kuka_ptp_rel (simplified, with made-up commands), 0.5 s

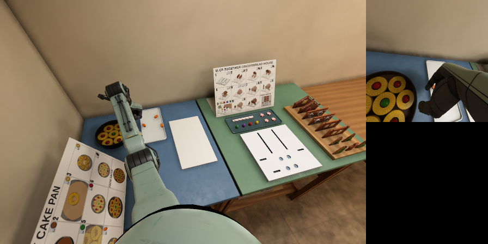R joints -30 47 63 -12 -96 46, 699 342 79, -29 14 -95, 90 -29 -32, 20, tips 20 29 148, 20 83 150, 8 53 90, -13 48 80. Torso joints 668. Base. Camera 109 5 766, 67 5 -74, 7 -100 0

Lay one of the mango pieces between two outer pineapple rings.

PTP_REL {A1 4.91, A2 -2.20, A3 0.79, A4 -10.63, A5 8.76, A6 9.71}
GRIP(20.4)
